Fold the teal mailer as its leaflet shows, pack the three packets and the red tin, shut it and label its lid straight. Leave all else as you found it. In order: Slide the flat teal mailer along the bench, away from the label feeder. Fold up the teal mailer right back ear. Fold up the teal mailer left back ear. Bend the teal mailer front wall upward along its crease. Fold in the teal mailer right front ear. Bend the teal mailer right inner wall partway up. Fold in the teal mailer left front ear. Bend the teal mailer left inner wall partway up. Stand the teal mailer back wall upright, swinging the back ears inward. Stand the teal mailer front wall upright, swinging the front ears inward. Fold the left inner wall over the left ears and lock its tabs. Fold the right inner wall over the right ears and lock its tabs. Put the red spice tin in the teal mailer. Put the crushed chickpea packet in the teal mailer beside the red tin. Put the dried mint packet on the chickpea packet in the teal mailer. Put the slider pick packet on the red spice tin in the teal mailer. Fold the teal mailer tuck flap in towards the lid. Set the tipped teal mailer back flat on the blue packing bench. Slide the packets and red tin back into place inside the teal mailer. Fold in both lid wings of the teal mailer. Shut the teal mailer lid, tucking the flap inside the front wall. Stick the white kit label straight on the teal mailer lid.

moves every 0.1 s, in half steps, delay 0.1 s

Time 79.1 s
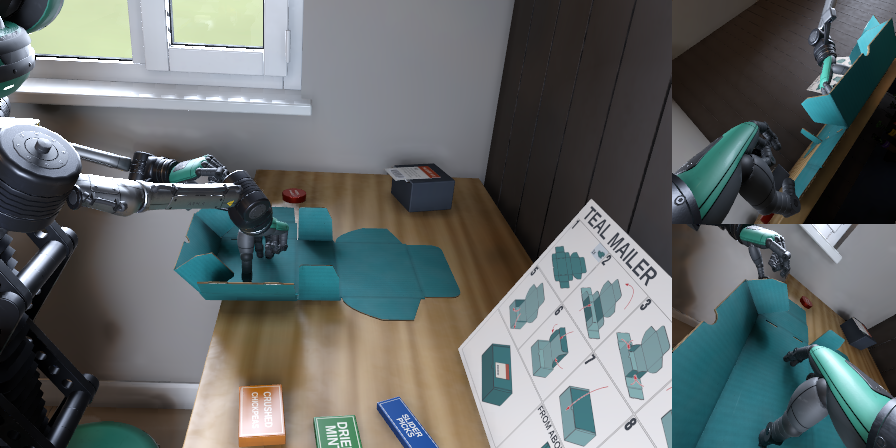C525 R473640497501600503515497599096t515488623i523606624m506607625r490540566l478539560e419566413 L449637561583555488454579540028t516483606i516424608m506456574r490459566l479461560e331591553

Rt499504500m499497501 L563522513
L534508506
hold
Rt498505501m498497501 L500500500
Rt498505501
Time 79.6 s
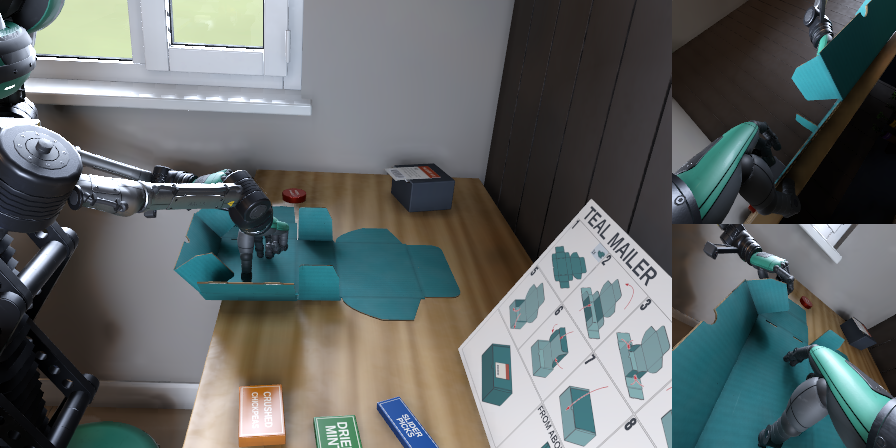C525 R473640497501600503515497599096t516487622i523606624m507607625r490540566l478539560e419566413 L458643563583555489453579540028t516483606i516424608m506456574r490459566l479461560e342595554

Rt498506501
Rm499496501
Rt499506501
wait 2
Rt499505501m499495502
hold
L502500501
L502470499498502499500
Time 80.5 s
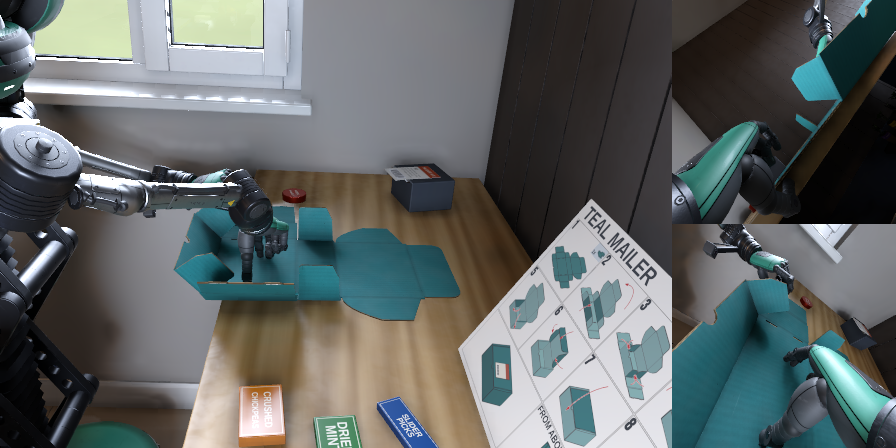C525 R473640498501600503515497599096t515488622i523606624m506607625r490540566l478539560e419566413 L458643563583555489453579540028t516483606i516424608m506456574r490459566l479461560e342595554

L501430498495504496500e468488515
L500416494492504493500e464488514
L500428485490504493500e475492505
L502440480488504490500t499499500e485496495
L502444480488504490500
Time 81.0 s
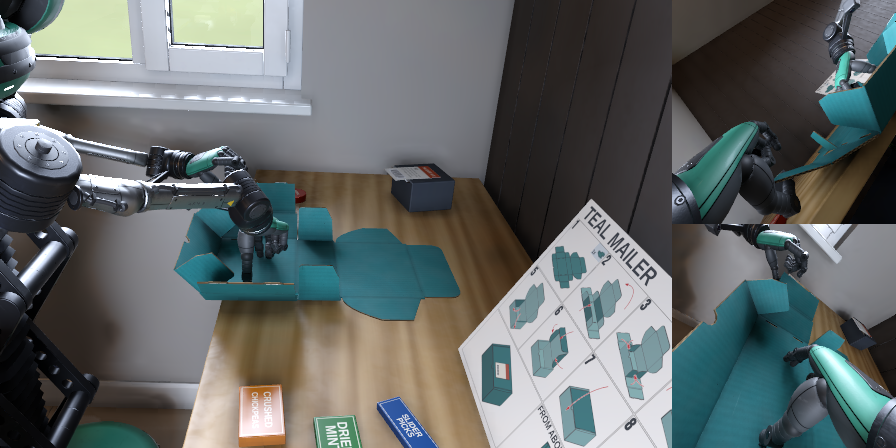C525 R473640498501600503515497599096t515488622i523606624m506607625r490540566l478539560e419566413 L458627561585550483458583536028t517483607i516424608m506456574r490459566l479461560e336593556

L502448473490508493500
L502452465490512497500
L502456459492512500500
L503456457494512500500
Rm499495501 L504462451497516503500e495490530
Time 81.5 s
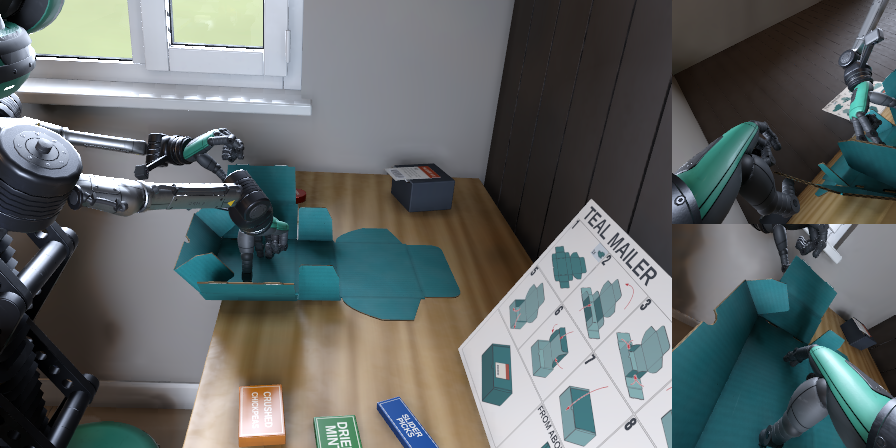C525 R473640498501600503515497599096t515488622i523606624m506607625r490540566l478539560e419566413 L458614552585545473464588532028t515483607i516424608m506456574r490459566l479461560e333592556

L506470447500520508500t501500499
L507476444500522513500
L507478442500522513500
Rm499495502 L508484440502520513500
L508492440507516512500e520486552
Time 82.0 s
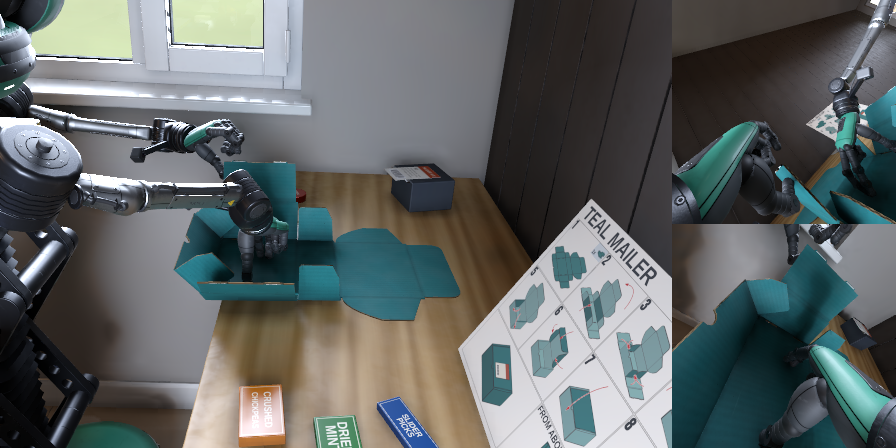C525 R473640498501600503515497599096t515488622i523606624m506606625r490540566l478539560e419566413 L458606537575551458463585538027t516482606i516424608m506456574r490459566l479461560e334589567

L506498439510512514500
L507500442510510516500
L504486472507508512500
L501468517
L504452541506506508500e517450574
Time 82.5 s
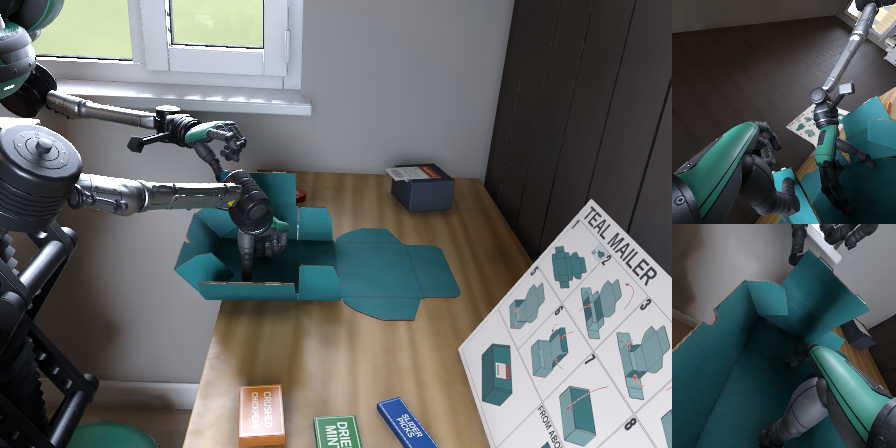C525 R473640498501600503515496599096t515488622i523606624m506607625r490540566l478539560e419566413 L459604526564562455458577548027t516482606i516424608m506456574r490459566l479461560e340584581

L509446538512514516500e546416610
L511458524512514514500e549422592
L509482511
hold
L502500501499500502500
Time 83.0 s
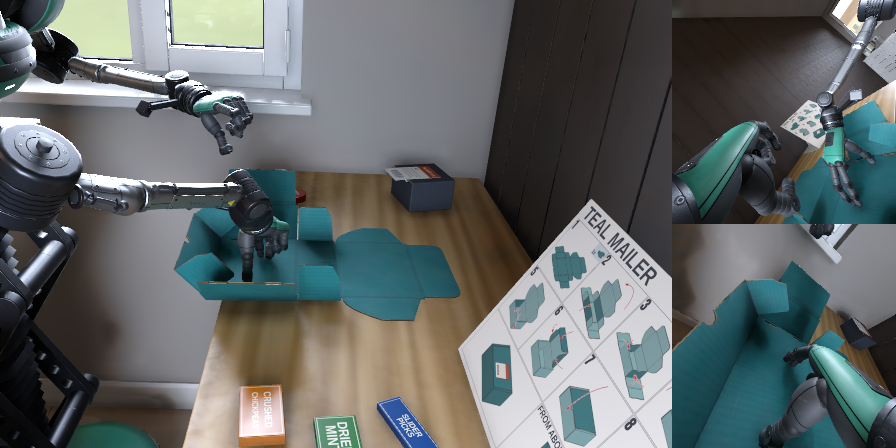C525 R473640498501600503515496599096t515488622i523606624m506606625r490540566l478539560e419566413 L460595533556570455456571556027t516482606i516424608m506456574r490459566l479461560e348570599

Rt499504501m499495501
hold
hold
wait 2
Rt500505501
Rm499496501
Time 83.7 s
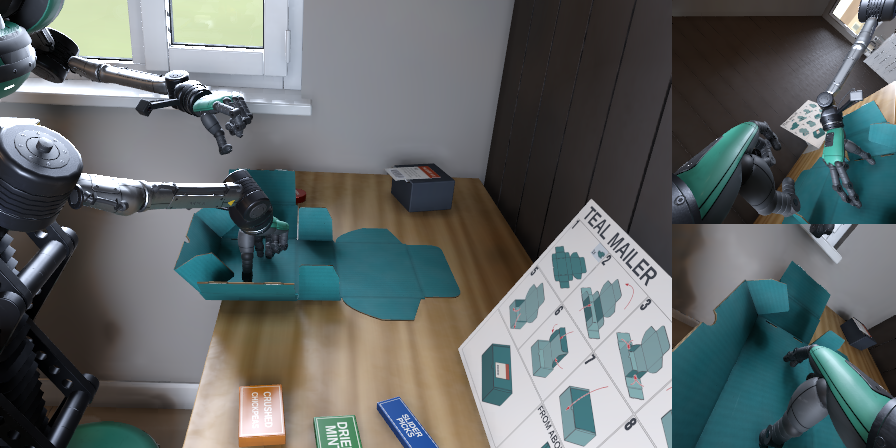C525 R473640498501600503515497599096t515488622i523606624m506606625r490540566l478539560e419566413 L460595533555570455456570556027t516482606i516424608m506456574r490459566l479461560e348569600

Rt500504501
hold
Rt500504501
Rm499496502
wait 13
Rm499497501
hold
hold
hold
hold
hold
Rt501504501
hold
hold
Le494518486
Le487536467
Rm499497501 L504502501500500500500e483546453
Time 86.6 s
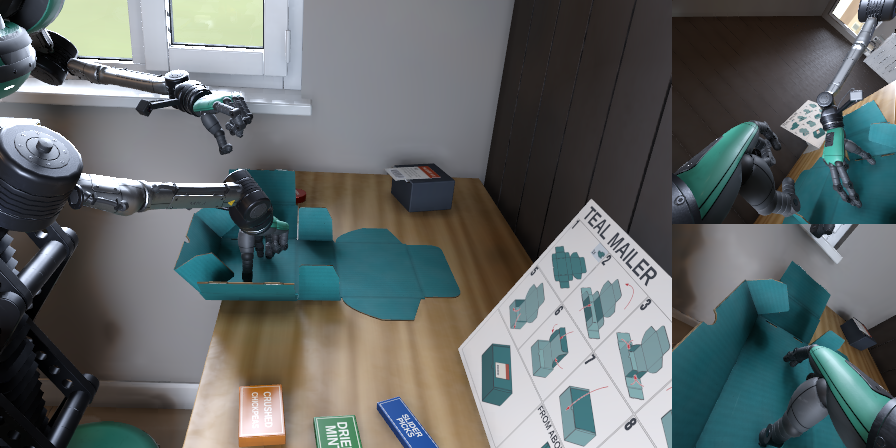C525 R473640498501600503515497599096t515488622i523606624m506606625r490540566l478539560e419566413 L460595533555570455456571556027t516482606i516424608m506456574r490459566l479461560e347570599

L504500501e483548445
Le486550437
Le489552432
L504500501e494550425
Le497546422
